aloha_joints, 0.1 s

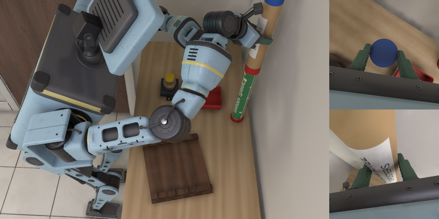R joints 138 4 -67 67 -116 72 -143, 665 71 470, 74 40 -54, 47 -88 0, 52. L joints 90 44 -56 110 -139 101 67, 587 279 108, 47 22 -85, 33 -94 -6, 54. Torso joints 363. Base. Camera 386 -738 1199, -2 57 -82, 100 4 0
[1.571, 0.762, -0.972, 1.916, -2.420, 1.769, 1.164, 0.49, 2.416, 0.075, -1.167, 1.168, -2.033, 1.264, -2.502, 0.47, 0.363, 0.000, 0.000, 0.000]

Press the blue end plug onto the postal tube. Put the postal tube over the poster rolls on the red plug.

[1.571, 0.761, -0.972, 1.915, -2.420, 1.769, 1.164, 0.40, 2.402, 0.085, -1.175, 1.193, -2.043, 1.258, -2.487, 0.38, 0.363, 0.000, 0.000, 0.000]
